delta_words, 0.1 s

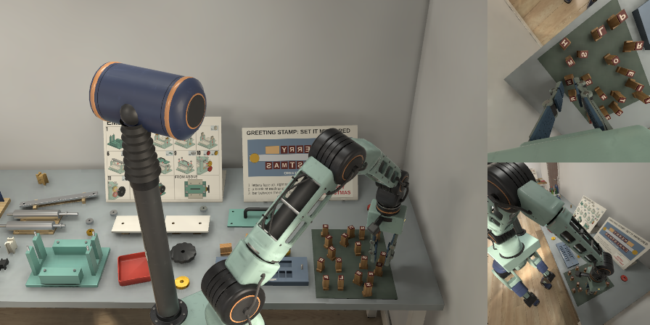R 350 1138 1120, 0 100 0, -92 0 39, 26. Base. Camera 2015, -2 58 82, 100 4 0

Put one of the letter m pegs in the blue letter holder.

R down 15 away 1 tipaway 0 B500500500
